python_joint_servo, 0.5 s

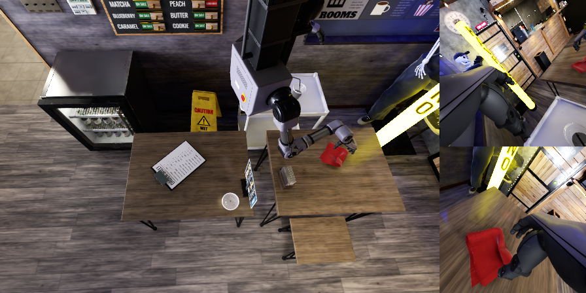R joints 8 11 101 1 -77 18, 509 -361 901, -7 0 -100, 96 -28 -7, 75, tips 15 1 125, 25 92 125, 5 92 125, -15 92 122, -37 92 108. L joints 30 36 109 71 -80 -21, 579 301 1164, 26 -27 -93, -66 66 -37, 94, tips 15 8 124, 25 -101 125, 5 -102 126, -16 -101 122, -39 -98 105. Torso joints 530. Base. Camera -472 -681 2200, 17 41 -90, 93 -36 2
right.servo_j([0.140, 0.196, 1.755, 0.012, -1.342, 0.307])
right.gripper.move(0.075)
right.move_thumb(0.015, 0.001, 0.125)
right.move_index(0.025, 0.092, 0.125)
right.move_middle(0.005, 0.092, 0.125)
right.move_ring(-0.015, 0.092, 0.122)
right.move_little(-0.037, 0.092, 0.108)
left.servo_j([0.518, 0.628, 1.903, 1.237, -1.400, -0.362])
left.gripper.move(0.094)
left.move_thumb(0.015, 0.008, 0.124)
left.move_index(0.025, -0.101, 0.125)
left.move_middle(0.005, -0.102, 0.126)
left.move_ring(-0.016, -0.101, 0.122)
left.move_little(-0.039, -0.098, 0.105)
torso.move(0.530)
base.move(0.000, 0.000, 0.000)

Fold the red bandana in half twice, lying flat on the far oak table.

right.servo_j([0.020, 0.193, 1.680, -0.197, -1.181, 0.683])
right.gripper.move(0.076)
right.move_thumb(0.015, 0.002, 0.125)
right.move_index(0.024, 0.091, 0.125)
right.move_ring(-0.014, 0.092, 0.122)
right.move_little(-0.038, 0.091, 0.108)
left.move_thumb(0.015, 0.007, 0.124)
left.move_index(0.026, -0.101, 0.125)
left.move_middle(0.005, -0.102, 0.125)
left.move_ring(-0.015, -0.101, 0.122)
left.move_little(-0.039, -0.099, 0.105)
